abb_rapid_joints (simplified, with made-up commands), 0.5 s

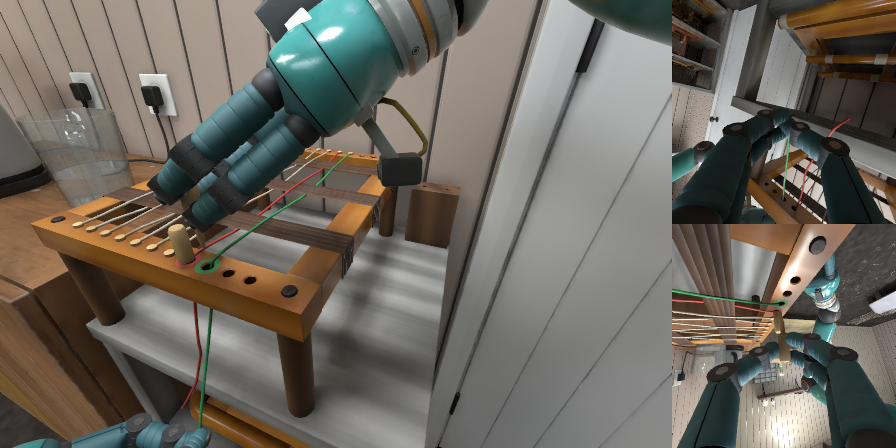R joints 72 31 -53 109 87 -59 -111, 349 147 201, -21 76 -62, -97 -22 7, 7, tips 0 -13 146, 12 10 146, -12 11 146. L joints 46 71 -111 117 84 50 -119, 280 168 -15, 60 -74 -30, 71 67 -22, 0, tips 0 4 146, 12 -2 147, -12 -3 147. Torso joints 451. Base. Head 12 30. Camera 194 19 279, 85 18 -50, 21 -98 0
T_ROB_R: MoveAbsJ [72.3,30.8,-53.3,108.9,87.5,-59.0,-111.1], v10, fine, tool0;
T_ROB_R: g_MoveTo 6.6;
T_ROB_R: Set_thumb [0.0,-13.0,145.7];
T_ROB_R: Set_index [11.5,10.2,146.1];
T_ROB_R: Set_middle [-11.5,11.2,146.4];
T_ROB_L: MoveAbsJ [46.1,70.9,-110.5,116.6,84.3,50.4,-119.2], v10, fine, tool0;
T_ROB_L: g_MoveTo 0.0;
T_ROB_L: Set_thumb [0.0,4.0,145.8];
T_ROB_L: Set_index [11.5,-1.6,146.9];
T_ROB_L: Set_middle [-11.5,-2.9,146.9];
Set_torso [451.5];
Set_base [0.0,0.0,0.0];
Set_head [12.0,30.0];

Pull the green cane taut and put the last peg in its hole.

T_ROB_R: g_MoveTo 0.0;
T_ROB_R: Set_thumb [0.0,-8.2,143.5];
T_ROB_R: Set_index [11.5,7.1,144.6];
T_ROB_R: Set_middle [-11.5,7.2,145.2];
T_ROB_L: MoveAbsJ [45.9,70.6,-110.6,116.1,84.0,50.6,-118.9], v10, fine, tool0;
T_ROB_L: Set_thumb [0.0,-7.7,139.9];
T_ROB_L: Set_index [11.5,7.2,143.0];
T_ROB_L: Set_middle [-11.5,6.1,142.8];
